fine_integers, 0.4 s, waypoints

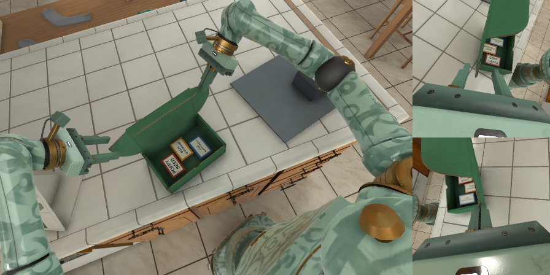R 578 -159 1117, 0 64 -77, 100 -2 -2, 2. L 580 166 1131, -3 -65 -76, -100 1 2, 50. Base. Camera 230 85 1648, 35 -24 -91, -64 -77 -5
57825,-15893,111696,-18385,-17826,-6454,198,58030,16598,113146,17987,-18079,6395,4989,0,0,0

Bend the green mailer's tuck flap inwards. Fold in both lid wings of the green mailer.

57817,-15855,111729,-18392,-17833,-6446,20,57913,15512,111804,18016,-18138,6446,0,4,0,0
